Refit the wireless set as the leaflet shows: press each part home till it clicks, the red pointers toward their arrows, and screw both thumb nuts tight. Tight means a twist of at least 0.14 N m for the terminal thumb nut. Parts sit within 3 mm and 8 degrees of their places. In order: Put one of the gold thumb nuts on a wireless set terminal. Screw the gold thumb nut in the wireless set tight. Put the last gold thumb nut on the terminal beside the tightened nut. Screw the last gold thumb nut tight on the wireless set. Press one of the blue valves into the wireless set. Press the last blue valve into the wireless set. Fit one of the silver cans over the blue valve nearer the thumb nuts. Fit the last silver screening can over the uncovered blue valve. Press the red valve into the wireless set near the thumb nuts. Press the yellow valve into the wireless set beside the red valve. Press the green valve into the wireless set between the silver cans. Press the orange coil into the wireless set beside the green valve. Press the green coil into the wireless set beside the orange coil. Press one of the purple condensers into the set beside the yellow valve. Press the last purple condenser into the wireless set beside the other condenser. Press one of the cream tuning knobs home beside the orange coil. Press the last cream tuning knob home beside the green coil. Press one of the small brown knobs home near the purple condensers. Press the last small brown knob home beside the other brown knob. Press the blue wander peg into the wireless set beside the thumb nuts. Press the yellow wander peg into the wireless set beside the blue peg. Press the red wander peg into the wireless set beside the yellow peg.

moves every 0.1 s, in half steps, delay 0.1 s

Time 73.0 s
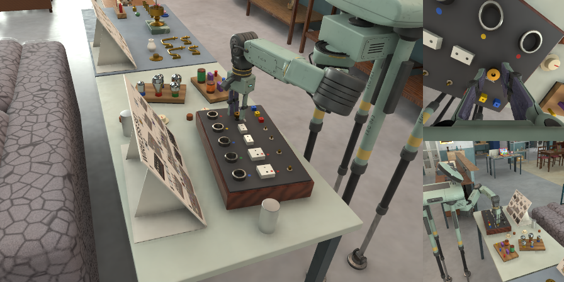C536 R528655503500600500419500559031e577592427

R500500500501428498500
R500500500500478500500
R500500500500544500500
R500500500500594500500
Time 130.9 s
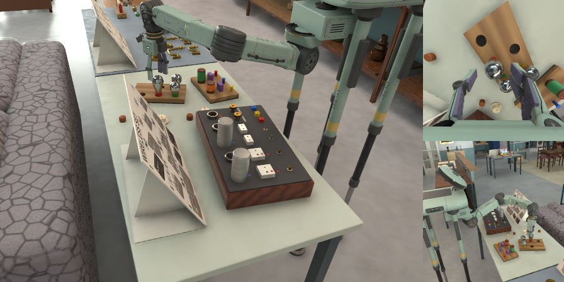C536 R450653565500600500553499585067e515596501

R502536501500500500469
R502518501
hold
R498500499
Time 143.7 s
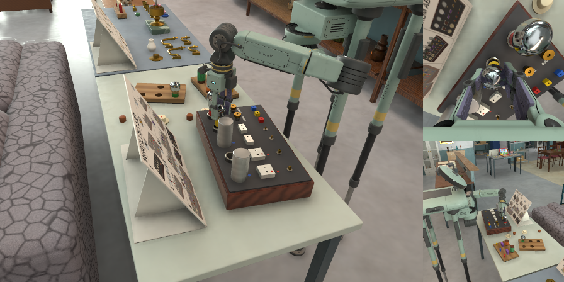C536 R511645486500600500560500580041e597599464

R498508499
R498510501499500502500
R498510501
R500508500
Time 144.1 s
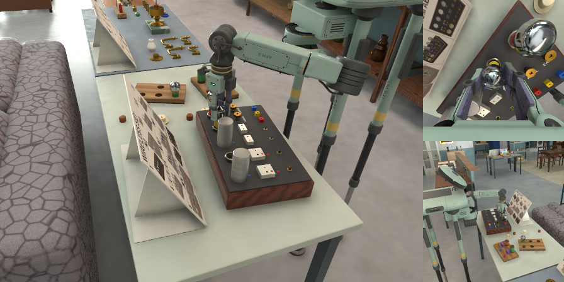C536 R511646486500600500560500580041e597600464

R501508498
R500510500
R500512500
R500510500
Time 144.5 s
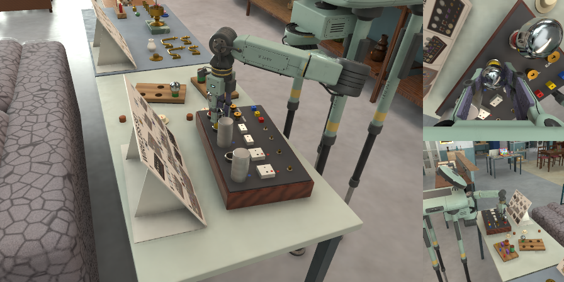C536 R511648486500600500560500580041e597601463

R500510500
R500510500
R500508500
R498502499
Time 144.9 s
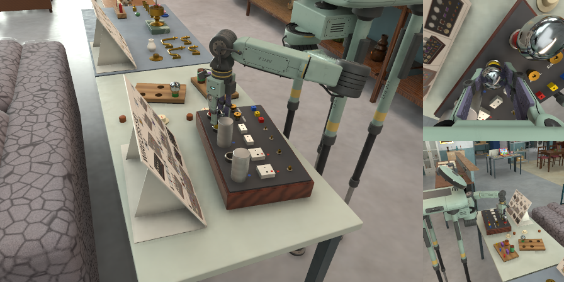C536 R511650486499600500560501580041e597601463

R498498499
hold
hold
R500500500500500500500
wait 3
R500500500500500500515
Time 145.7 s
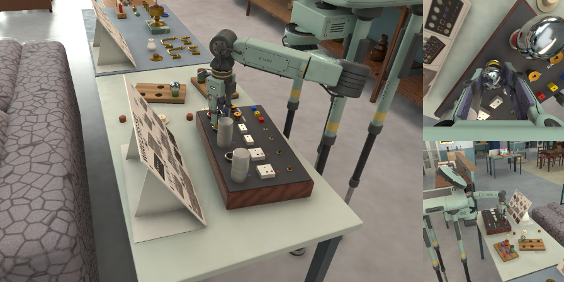C536 R511650486499600499560501580041e598601463

R500500500500500500511
hold
hold
R500496500500500500510
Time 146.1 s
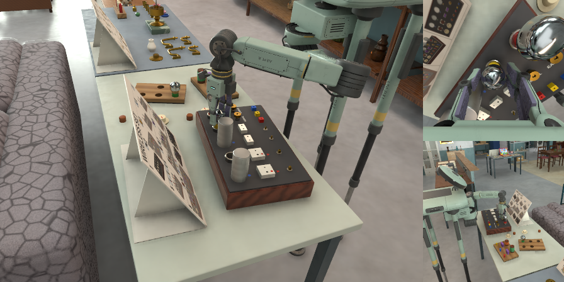C536 R511650486499600499560501580052e598601463

R500478500502500499500
R498454499
R497422503501500498500
R493402513
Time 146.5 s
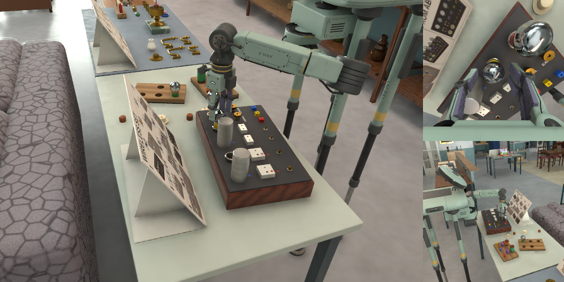C536 R511641486500600501560500580062e596597464

R478398536
R465418563
R449448592
R441478608
